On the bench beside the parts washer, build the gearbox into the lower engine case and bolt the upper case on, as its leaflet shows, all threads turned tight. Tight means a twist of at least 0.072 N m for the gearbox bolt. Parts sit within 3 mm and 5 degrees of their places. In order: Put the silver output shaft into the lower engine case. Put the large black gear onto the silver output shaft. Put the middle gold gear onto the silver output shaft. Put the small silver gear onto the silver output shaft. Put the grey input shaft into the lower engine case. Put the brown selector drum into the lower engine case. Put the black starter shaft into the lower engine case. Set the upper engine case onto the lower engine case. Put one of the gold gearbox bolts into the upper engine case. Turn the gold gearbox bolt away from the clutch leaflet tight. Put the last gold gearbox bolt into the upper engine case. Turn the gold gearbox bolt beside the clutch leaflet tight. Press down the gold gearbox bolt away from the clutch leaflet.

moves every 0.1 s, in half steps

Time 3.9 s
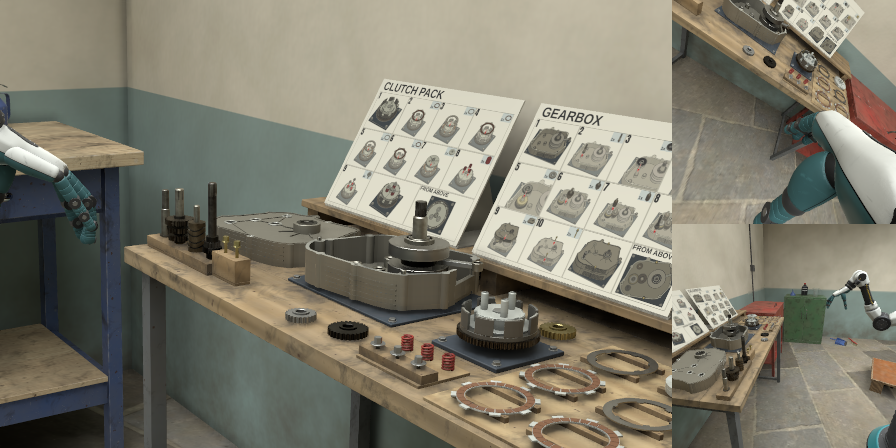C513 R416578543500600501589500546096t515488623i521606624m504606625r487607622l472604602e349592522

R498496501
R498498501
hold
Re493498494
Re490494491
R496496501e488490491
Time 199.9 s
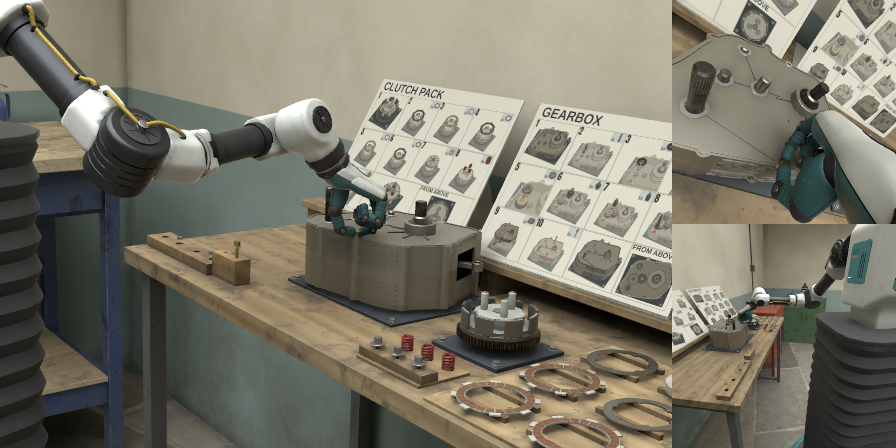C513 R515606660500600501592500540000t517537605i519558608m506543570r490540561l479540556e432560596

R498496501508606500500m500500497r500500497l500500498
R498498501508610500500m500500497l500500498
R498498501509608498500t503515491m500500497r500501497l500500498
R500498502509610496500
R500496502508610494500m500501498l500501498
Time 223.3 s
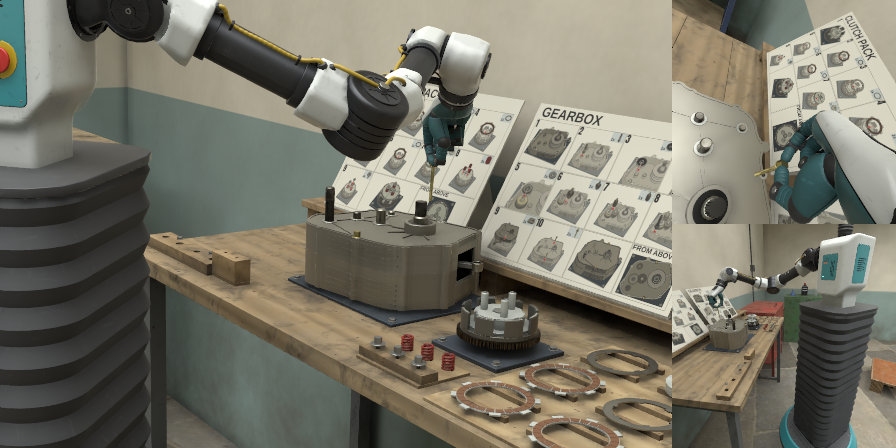C513 R549580689500600500485500599000t519535606i519555608m507545563r490543556l478542551e512545598

hold
hold
hold
Rt500507497
hold
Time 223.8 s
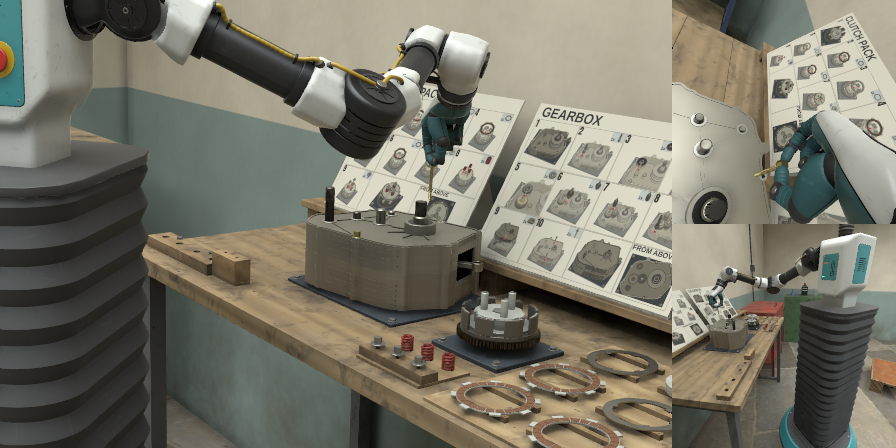C513 R548580689500600500485500599000t518535606i519555608m507545563r490543556l478542551e512545599

hold
hold
hold
R503492505502496500500
R512490511504492499500
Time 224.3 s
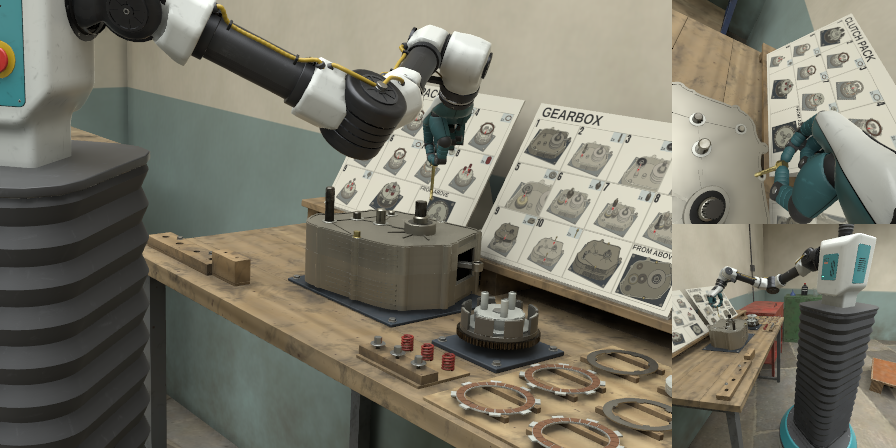C513 R549580689500600500485500599000t518535606i519555608m507545563r490543556l478542551e512545599

R524502521506488500500
R530520526506486500500
R519538521506488501500
R506540510504490499500
R498526500
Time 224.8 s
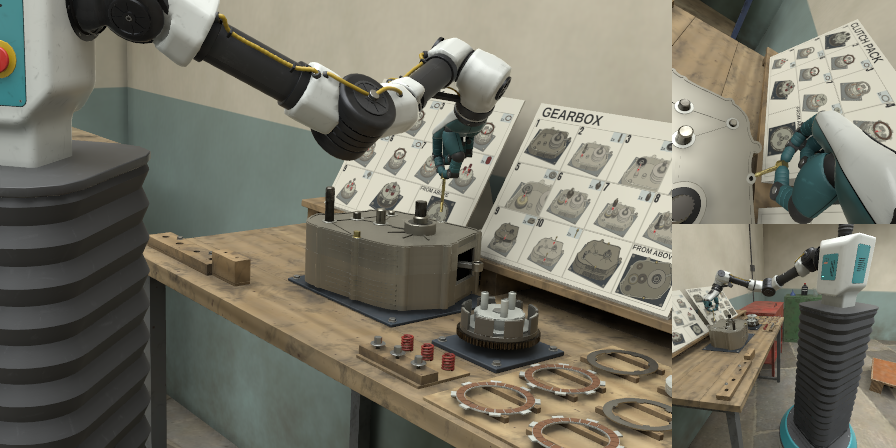C513 R554587694499600505474495596000t518535606i519555608m507545563r490543556l478542551e509548611

hold
hold
hold
hold
R496502499
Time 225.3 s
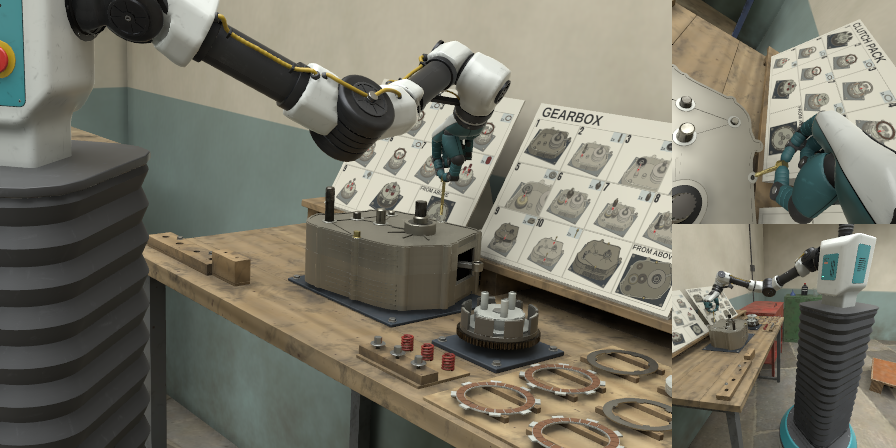C513 R554587694500600506474495596000t518535606i519555608m507545563r490543556l478542551e509548611

R499508498
R499510498
R499508498
R496506499
R496506499
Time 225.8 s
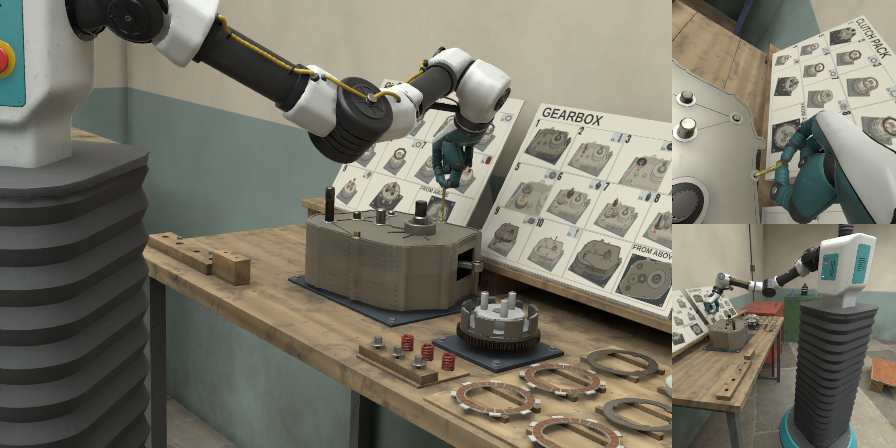C513 R554590694500600506474495596000t518535606i519555608m507545563r490543556l478542551e508549612

R496504499
R497504497
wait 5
R496494499
hold
hold
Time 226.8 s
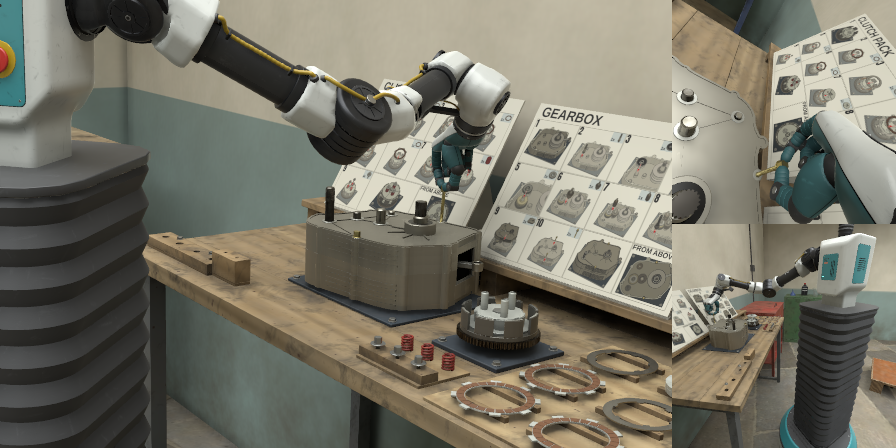C513 R554592694500600506474495596000t518535606i519555608m507545563r490543556l478542551e508550612

hold
R496510499
R496526499
R496538499
R497536497
R496534499
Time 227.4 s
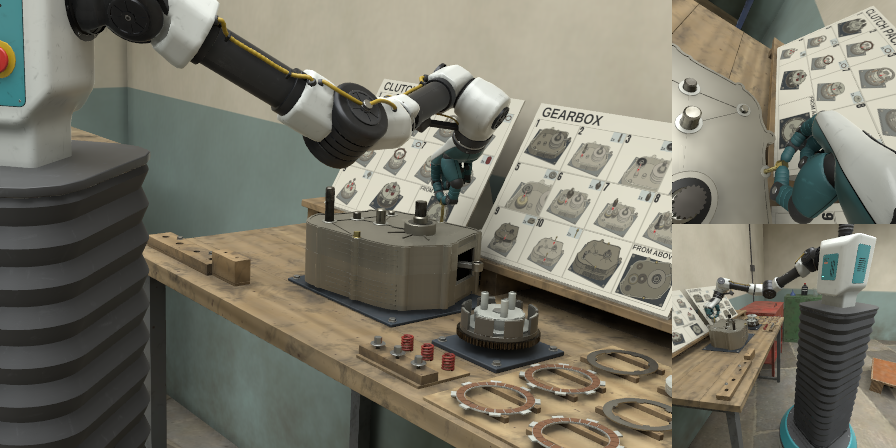C513 R554598694500600506474495596000t518535606i519555608m507545563r490543556l478542551e506552613

R496532499
R496522499
R496512499
hold
Rt499508497i502491495
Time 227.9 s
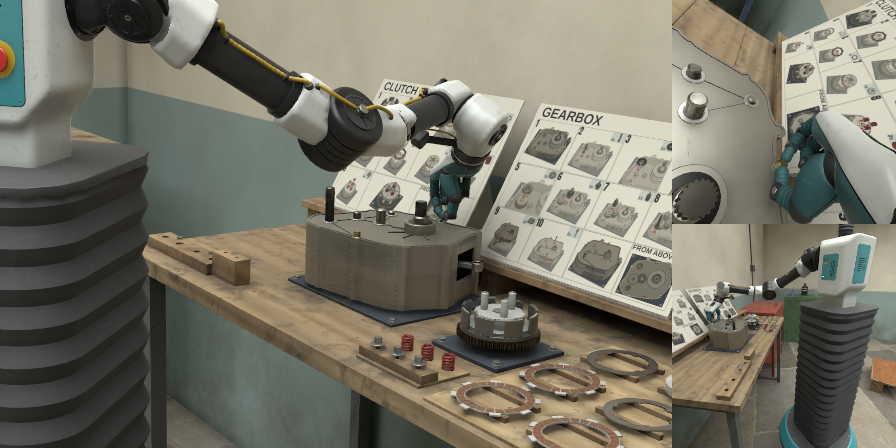C513 R554604694500600506474495596000t518535606i519555608m507545563r490543556l478542551e505553615

hold
hold
R497498497494500500500t500513494i502487492m500500501
R495498495490500499500t501517491i503484489
R495498495490506499500i503483488
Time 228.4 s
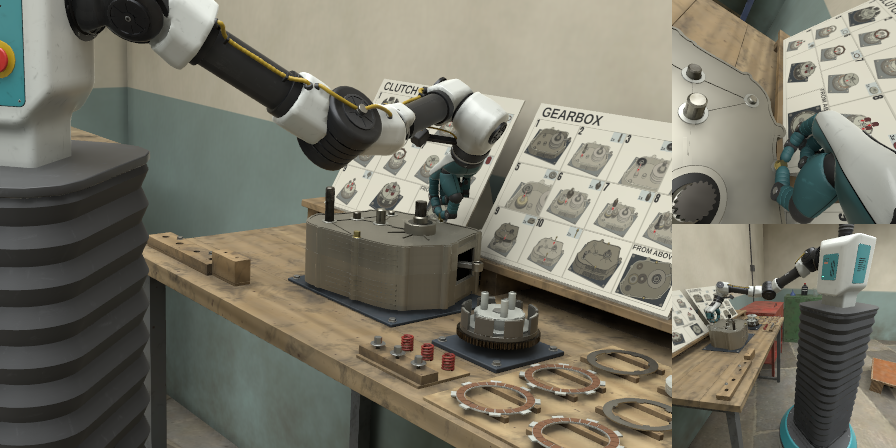C513 R554604694500600503474497597000t517535607i519555608m507545563r490543556l478542551e504553616

R495498495494516500500t502517490
R498498493498542500500m500500499
R496500493498568500500
R496498493500582500500
R493498494500584500500
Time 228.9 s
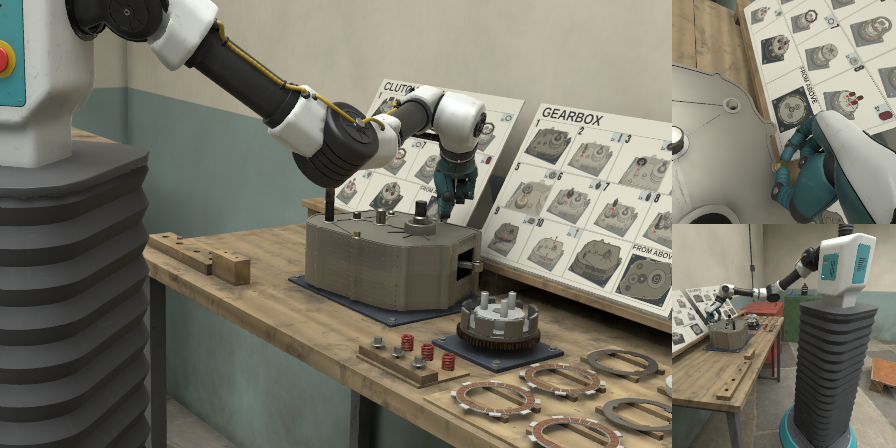C513 R554604694500600500515500599000t517535607i519555608m507545563r490543556l478542551e503559607

R493498496500584500500
R493498496500590500500
R493498496500596500500
R492498498500604500500
R492498498500610500500
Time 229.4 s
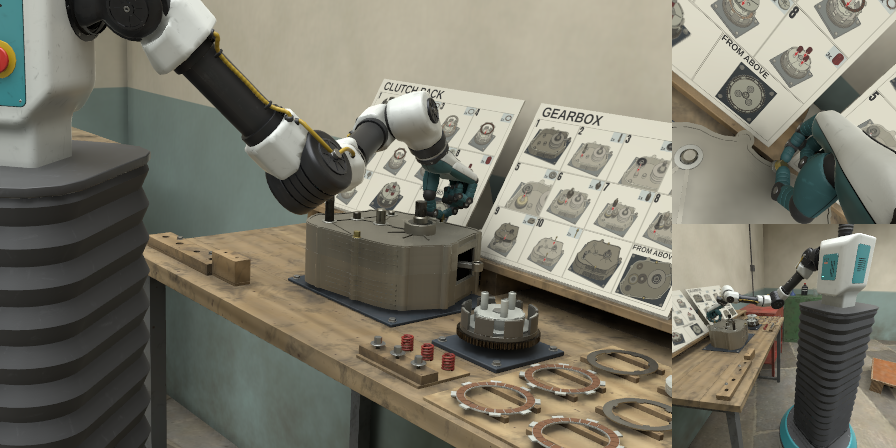C513 R554604693500600501576500565000t517535607i519555609m507545562r490543556l478542551e492569610

R492498500498614500500
R493498502498616500500
R493498502498610500500
R495498503500600500500
R495498505500592500500
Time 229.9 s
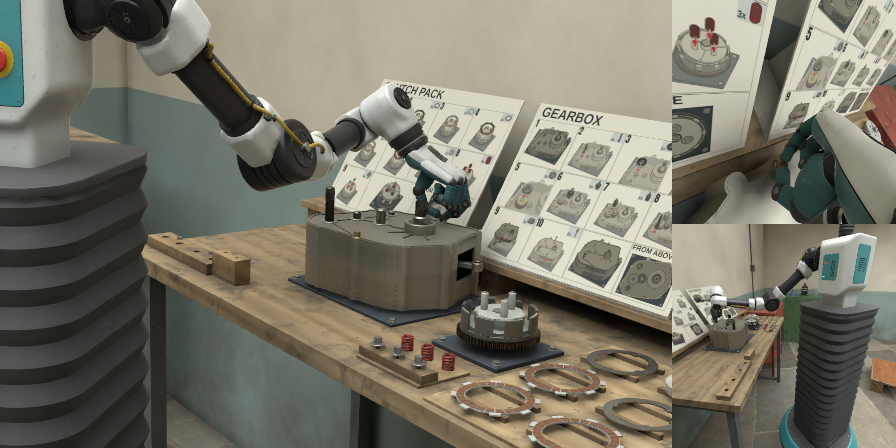C513 R554604692500600500594500467000t516535607i519555609m507545562r490543556l478542551e482565636

R495496505500562498500
hold
R497496503500506500500
hold
hold
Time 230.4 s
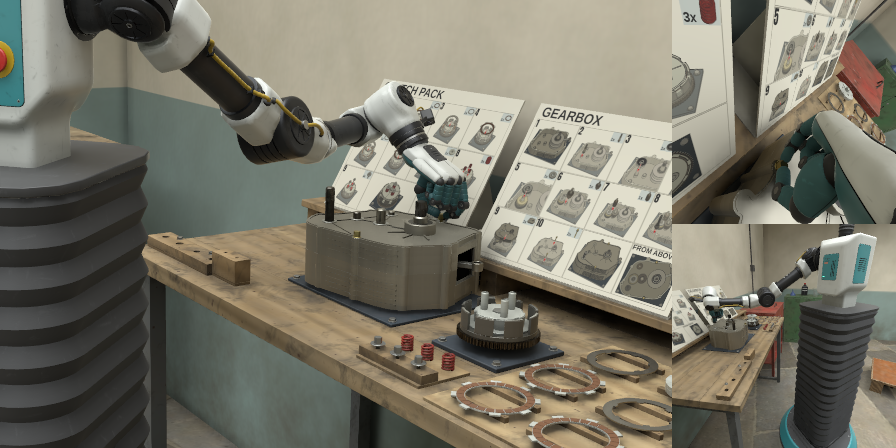C513 R553604692501600499582499443000t516535607i519555609m507545562r490543556l478542551e481559644

Rt502511495i502489493
R497496503502494500500t500502499i500498499
R497498503502466500500t500498500i499502500
R498498500500434502500t500495501i497503500
R499498498500412500500t500495500i499504499
